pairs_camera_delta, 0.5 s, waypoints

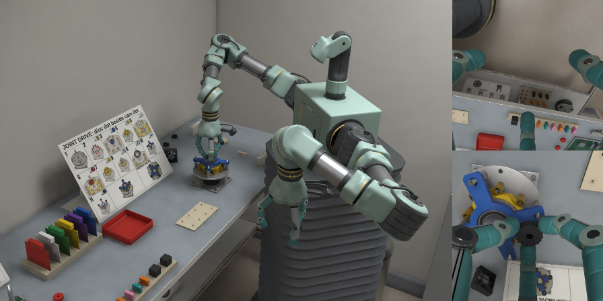R -60 18 1795, -2 89 47, -80 27 -54, 23, tips 0 -18 147, 18 10 146, -17 10 146. L 149 192 1216, -1 88 47, 25 46 -85, 92, tips 0 54 147, 47 -27 147, -46 -27 146. Base. Camera 1004, 1 -88 -47

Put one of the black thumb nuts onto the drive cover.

R: position x=-6 y=+18 z=-5 rotation rx=+0.1 ry=-1.7 rz=-1.1 grip=-15 thumb thumb_x=+0 thumb_y=+6 thumb_z=-2 index index_x=-7 index_y=-3 index_z=-3 middle middle_x=+7 middle_y=-3 middle_z=-3 | L: position x=+0 y=+0 z=+0 grip=+1 thumb thumb_x=+0 thumb_y=+0 thumb_z=+0 index index_x=+0 index_y=+0 index_z=+0 middle middle_x=+0 middle_y=+0 middle_z=+0 | base forward=+0 left=+0 turn_left=+0.0
